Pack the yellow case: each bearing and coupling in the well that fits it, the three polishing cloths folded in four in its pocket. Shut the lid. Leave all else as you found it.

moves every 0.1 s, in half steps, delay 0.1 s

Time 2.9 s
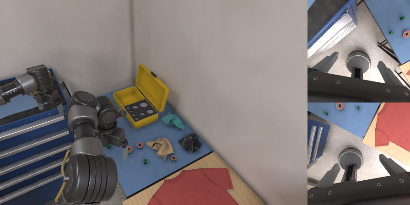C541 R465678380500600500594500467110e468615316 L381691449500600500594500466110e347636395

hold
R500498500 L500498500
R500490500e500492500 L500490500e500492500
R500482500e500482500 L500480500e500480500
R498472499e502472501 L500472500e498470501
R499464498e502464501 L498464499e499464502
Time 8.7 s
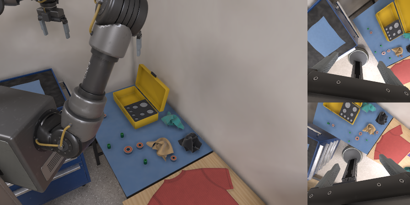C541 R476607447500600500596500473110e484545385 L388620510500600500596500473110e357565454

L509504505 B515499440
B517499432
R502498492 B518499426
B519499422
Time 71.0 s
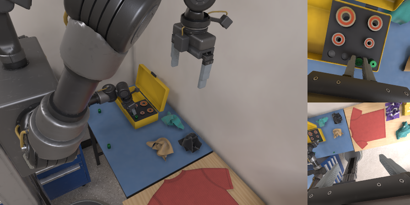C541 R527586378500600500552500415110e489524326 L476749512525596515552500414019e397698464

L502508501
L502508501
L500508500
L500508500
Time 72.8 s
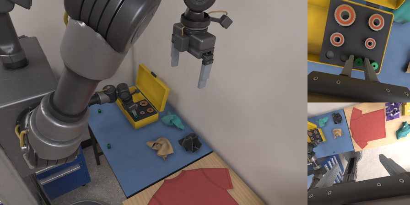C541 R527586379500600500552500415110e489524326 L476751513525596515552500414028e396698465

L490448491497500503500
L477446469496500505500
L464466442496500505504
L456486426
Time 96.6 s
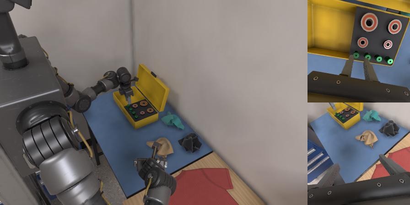C541 R503716400499571571600500502110e495673289 L467739526509599504544500410035e408693470

L528496450501532496500
L528496450501532496505
L528496452501532496500
L526498451500532494504e518498474
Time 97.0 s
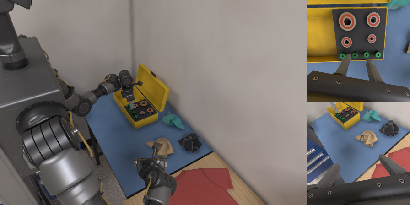C541 R503716400499571571600500502110e495673289 L473738516513599503523500403044e410693464

L526500451500532494500e518498474
L528500450499532496500
L528502450501532498500
L529502448501534498500
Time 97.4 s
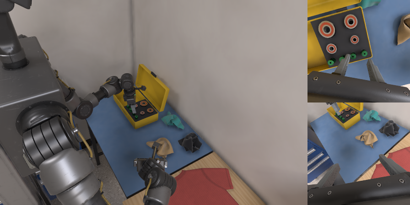C541 R503716400499571571600500502110e495673289 L479738505516599500500500400048e414693459

L526506449501534498500
L526508449500532500503
L529510448499532502500
L529512448499532502500
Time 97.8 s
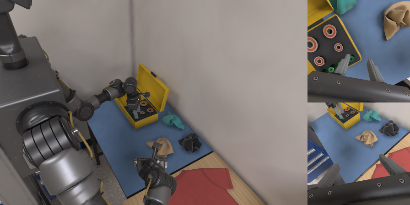C541 R503716400499571571600500502110e495673289 L484739496517599497480500402048e415693457

L528512450500532500500
L528512450500532500500
L528512450500534500500
L528514450502534501500
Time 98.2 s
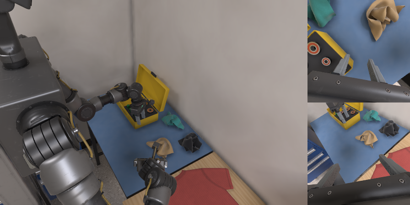C541 R503716400499571571600500502110e495673289 L491742484514599493455500411051e419691456

L527514447502532501500
L526512449499532502500
L528512450499532502500
L528512452500532500500
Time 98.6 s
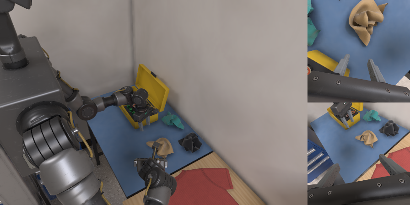C541 R503716400499571571600500502110e495673289 L497745474511599491435500424051e422689458

L524512457500528500500
L518508464500522500500
L516506471500518500500
L512506478500514500500
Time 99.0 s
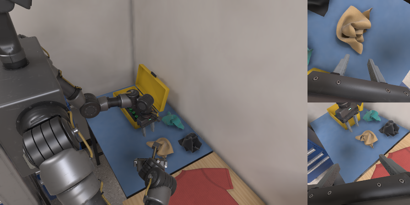C541 R503716400499571571600500502110e495673289 L501747466509599490422500437051e426686459

L506504487
hold
hold
hold
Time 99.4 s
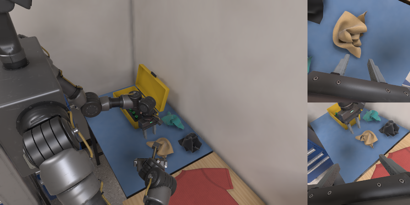C541 R503716400499571571600500502110e495673289 L502748463508599489419500441051e427686459

L500514500503504503497
L500532500509508507500
L497546503512510508497
L495552503514510508500
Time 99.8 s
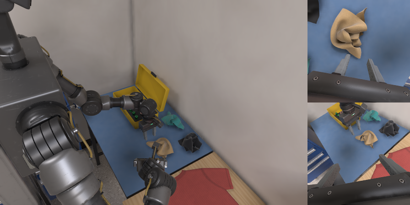C541 R503716400499571571600500502110e495673289 L502753463504600494417500444047e428684462

L495552503511508507500
L497548503507506504500
L497542503506504502500
L498538501
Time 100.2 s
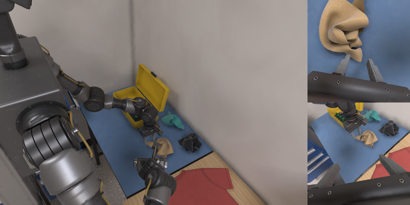C541 R503716400499571571600500502110e495673289 L502762464500600499414500448047e431682464

L500530500500500500500
L501522498
L501512498
hold
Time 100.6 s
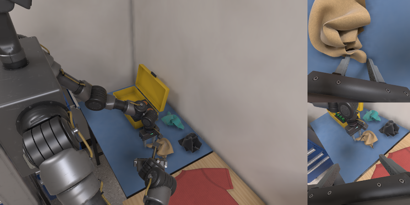C541 R503716400499571571600500502110e495673289 L502768464500600500414500448047e434679464

hold
hold
L500504500500500500491
hold
hold
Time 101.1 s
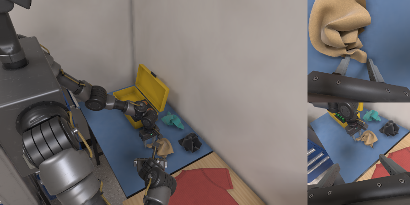C541 R503716400499571571600500502110e495673289 L502768464501600500414501448044e434679464

hold
L496502499499500502492
hold
hold
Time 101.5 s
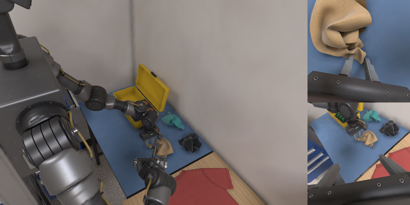C541 R503716400499571571600500502110e495673289 L502768464501600500414501448030e434680464

hold
L498502499499500502492
hold
hold
hold
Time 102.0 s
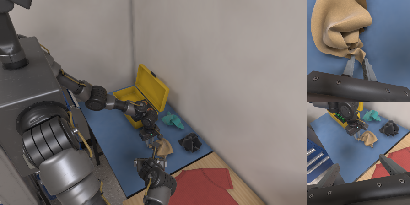C541 R503716400499571571600500502110e495673289 L502768464500600500415500448022e434679464

L498502499500500500493
hold
hold
hold
L498502499499500502493
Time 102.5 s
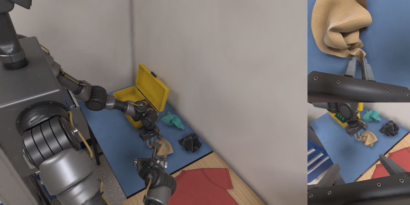C541 R503716400499571571600500502110e495673289 L502768464500600500415501448015e434680464

hold
hold
hold
hold
hold
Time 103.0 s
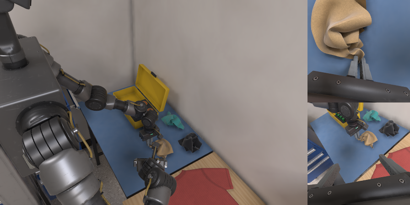C541 R503716400499571571600500502110e495673289 L502768464500600500415500448008e434679464

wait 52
Le505496505
Le515484514
Le524474517
L500502500498502499500e529468514
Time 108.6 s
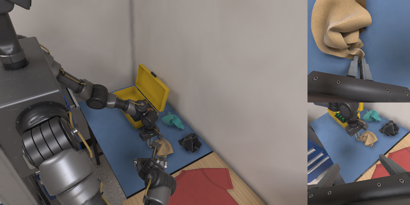C541 R503716400499571571600500502110e495674289 L502768464500600501415500448008e437677466

Le532466511
Le534466505
Le534466499
L499500502500498500500e530468498
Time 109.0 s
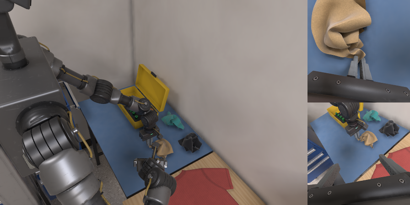C541 R503716400499571571600500502110e495673289 L502768464501600500414501449007e443670468

L501482502500498494495e498490529
L502462501500496485500e460516562
L502442501500496477500
L504430499499494473500
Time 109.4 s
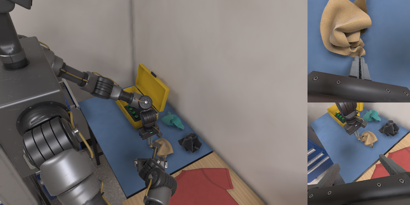C541 R503716400499571571600500502110e495673289 L503761464510600501416509447002e437672478

L506422500496492470500
L509418496496488470500
L513418497494488469500
L513418497493488471500
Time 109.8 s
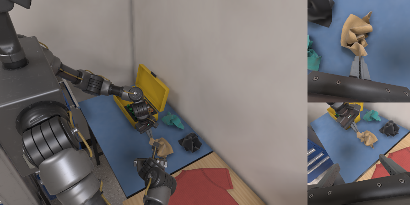C541 R503716400499571571600500502110e494673289 L504746463530595500423524441002e424676488

L511418499493488471500
L512416501496486470500
L513418499496486470500
L511418499494486469500
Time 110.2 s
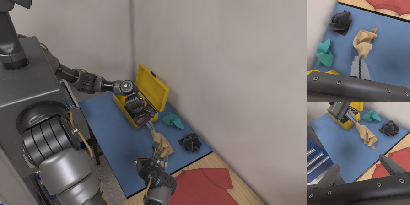C541 R503716400499571571600500502110e494673289 L506731463546589500433535434002e418678492

L511416499493488471500
L509414498491490473500
L508414500490490475500
L506414500487490478500e488494520
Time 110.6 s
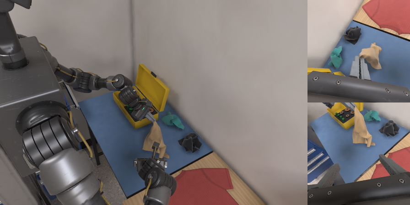C541 R503716400499571571600500502110e494673289 L508714463563578500446543427002e411679496

L504416499485492479500e497484526
L504414499485492479500e499482525
L504414499486492482500
L504414499486492482500
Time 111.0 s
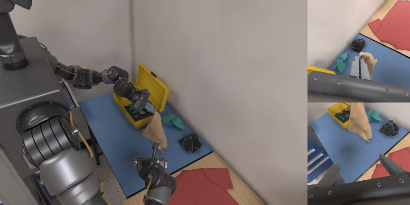C541 R503716400499571571600500502110e495674289 L509697463573568497457542420002e410677500

L504416499486494482500
L504418499487494480500
L502424499486494482500
L500436500490494485500
